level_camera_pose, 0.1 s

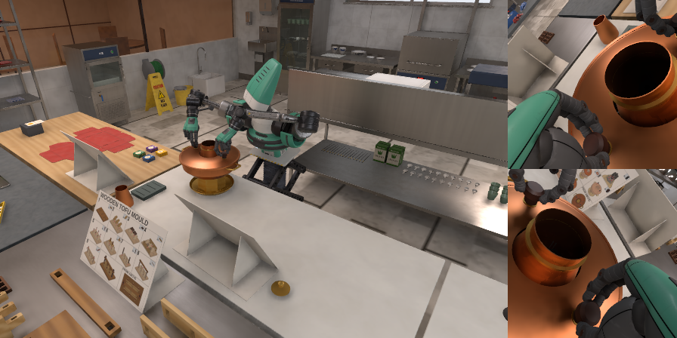R -321 752 1663, 0 100 0, -1 0 -100, 24, tips 16 27 124, 24 66 125, 6 67 125, -10 40 57, -21 40 52. L -157 751 1538, 1 100 0, 87 -1 49, 23, tips 17 -28 124, 24 -64 125, 6 -67 125, -10 -40 58, -21 -40 53. Base. Camera 981, 0 48 88, 100 0 0
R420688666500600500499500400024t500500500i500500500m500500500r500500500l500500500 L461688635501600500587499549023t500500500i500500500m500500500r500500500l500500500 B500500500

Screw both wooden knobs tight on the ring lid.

R420688665499600500452500412009t502519494i498490497m499489496r500501499l501500499 L461687634500600500600500503008t499478493i499508498m499511496r500499498l500499499
